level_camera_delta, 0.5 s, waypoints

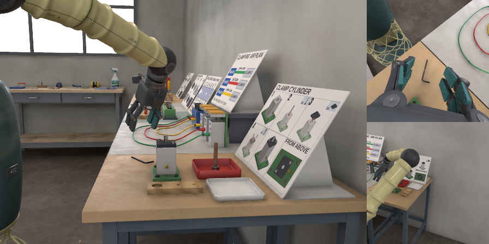R -135 178 1069, -31 86 40, 80 1 60, 70. Camera 315, 0 16 99, 100 -1 0

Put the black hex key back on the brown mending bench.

done
